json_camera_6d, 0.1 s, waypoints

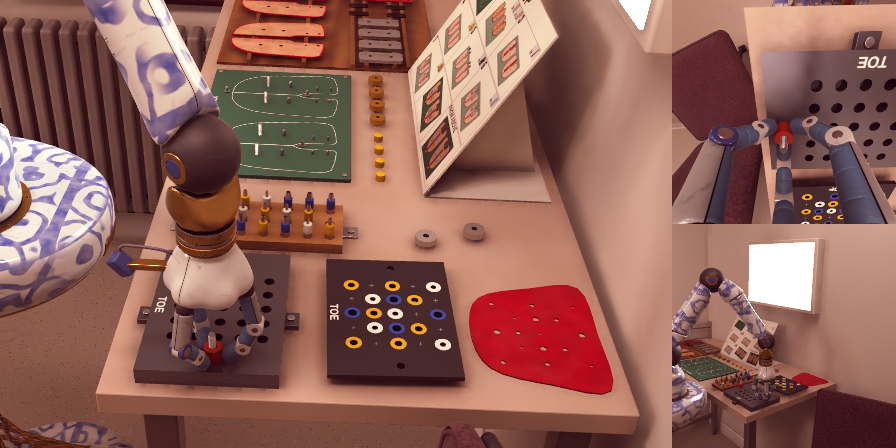R -136 138 940, -4 81 59, 53 -48 70, 19, tips 0 -18 146, 15 8 146, -15 9 147. Base. Camera 702, 4 -81 -58
{"arm": {"position": [-0.136, 0.138, 0.940], "rotation": [-0.848, -0.341, 0.406, 0.528, -0.480, 0.701], "gripper": 0.019, "thumb": [0.000, -0.018, 0.146], "index": [0.015, 0.008, 0.146], "middle": [-0.015, 0.009, 0.147]}, "base": [0.000, 0.000, 0.000]}

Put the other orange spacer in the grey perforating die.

{"arm": {"position": [-0.137, 0.139, 0.940], "rotation": [-0.856, -0.333, 0.395, 0.514, -0.480, 0.710], "gripper": 0.025, "thumb": [0.000, -0.020, 0.146], "index": [0.018, 0.010, 0.146], "middle": [-0.017, 0.010, 0.147]}, "base": [0.001, 0.001, 0.000]}
